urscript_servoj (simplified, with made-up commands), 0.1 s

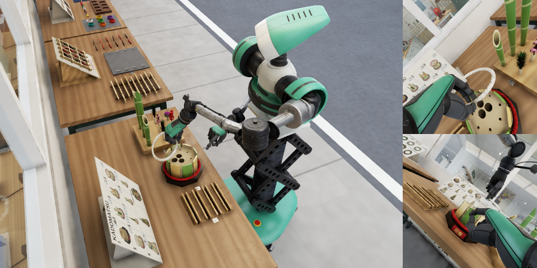R joints -39 24 -29 131 114 21 -113, 304 -58 73, 56 18 -81, 77 24 59, 0, tips 33 78 95, 29 110 121, 6 40 64, -10 37 59, -22 38 54. L joints 97 21 -100 96 62 -67 71, 504 -48 209, -11 -1 -99, -97 22 10, 5, tips 14 -35 124, 24 -54 125, 5 -56 125, -10 -43 56, -22 -42 51. Torso joints 297. Base. Camera 837 993 1241, -30 -67 -67, -91 41 0
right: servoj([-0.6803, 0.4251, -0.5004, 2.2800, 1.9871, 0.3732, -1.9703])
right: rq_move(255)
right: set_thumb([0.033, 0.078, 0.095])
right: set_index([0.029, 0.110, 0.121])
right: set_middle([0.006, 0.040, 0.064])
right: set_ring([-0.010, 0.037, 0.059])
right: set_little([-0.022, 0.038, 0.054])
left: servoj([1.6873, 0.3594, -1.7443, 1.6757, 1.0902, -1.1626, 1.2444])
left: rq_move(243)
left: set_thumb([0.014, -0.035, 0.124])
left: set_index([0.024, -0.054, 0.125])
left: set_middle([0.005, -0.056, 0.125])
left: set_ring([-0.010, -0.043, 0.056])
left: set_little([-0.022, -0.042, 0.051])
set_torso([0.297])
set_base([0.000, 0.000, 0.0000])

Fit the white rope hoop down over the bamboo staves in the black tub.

right: servoj([-0.6662, 0.4196, -0.5091, 2.2701, 1.9925, 0.3777, -1.9771])
right: set_ring([-0.009, 0.037, 0.058])
right: set_little([-0.021, 0.038, 0.055])
left: servoj([1.6881, 0.3760, -1.7462, 1.7120, 1.0789, -1.1699, 1.2649])
left: rq_move(255)
left: set_thumb([0.015, -0.044, 0.121])
left: set_index([0.022, -0.048, 0.123])
left: set_middle([0.006, -0.051, 0.122])
left: set_ring([-0.011, -0.042, 0.056])
set_base([0.000, 0.000, 0.0001])
